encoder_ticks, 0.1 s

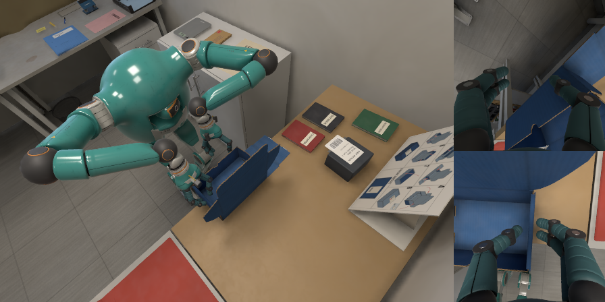R joints 143 66 -110 118 -96 59 -13, 545 -125 904, 42 6 -91, 12 -99 -1, 22, tips 0 -20 146, 12 19 147, -12 19 147. L joints 114 52 -80 134 -106 88 143, 401 61 834, 29 0 -96, 79 57 24, 66, tips 0 42 145, 12 -41 147, -12 -42 147. Torso joints 369. Base. Camera 909 -209 1678, -48 28 -83, 67 73 -14
3672,2804,795,3387,953,2716,1895,22,0,-20,146,12,19,147,-12,19,147,3349,2639,1139,3569,844,3053,3672,66,0,42,145,12,-41,147,-12,-42,147,369,0,0,2048

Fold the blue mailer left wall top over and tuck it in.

3673,2778,805,3362,994,2734,1898,30,0,-26,146,12,25,147,-12,25,147,3338,2685,1153,3577,869,3026,3604,60,0,38,145,12,-38,147,-12,-38,147,369,0,0,2048
